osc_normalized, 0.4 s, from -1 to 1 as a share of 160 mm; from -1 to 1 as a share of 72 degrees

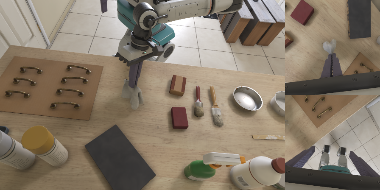R 366 70 250, 0 0 -100, 0 -100 0, 128. L 450 438 121, 21 10 -97, 98 4 21, 3. Camera 728 748 666, -41 -37 -83, -75 65 8

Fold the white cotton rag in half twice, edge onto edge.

[0.000, 0.000, 0.000, 0.000, 0.000, 0.000, -1.00, 0.149, 0.146, -0.007, 0.000, -0.121, 0.390, 0.95]
